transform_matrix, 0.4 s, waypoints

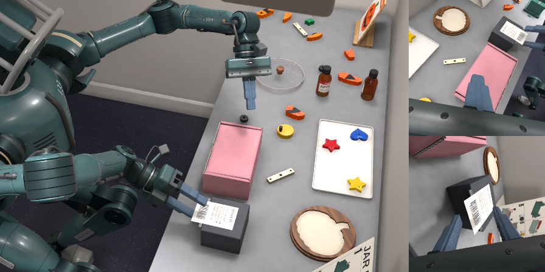R 504 -78 79, 87 -2 -49, 49 -2 87, 55. L 577 199 180, 25 -62 -74, -93 -37 0, 0. Base. Camera 720 -854 1127, -17 68 -71, 97 25 1
right matrix: 0.028 0.494 0.869 0.504 1.000 -0.017 -0.023 -0.078 0.003 0.869 -0.494 0.079; gripper: 0.055
left matrix: 0.275 -0.929 0.248 0.577 -0.689 -0.370 -0.624 0.199 0.671 0.001 -0.741 0.180; gripper: 0.000
base: 0.000 0.000 0.000

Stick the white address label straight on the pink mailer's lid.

right matrix: 0.028 0.494 0.869 0.504 1.000 -0.017 -0.023 -0.078 0.003 0.870 -0.494 0.079; gripper: 0.017
left matrix: 0.275 -0.929 0.248 0.577 -0.688 -0.370 -0.624 0.199 0.671 0.001 -0.741 0.181
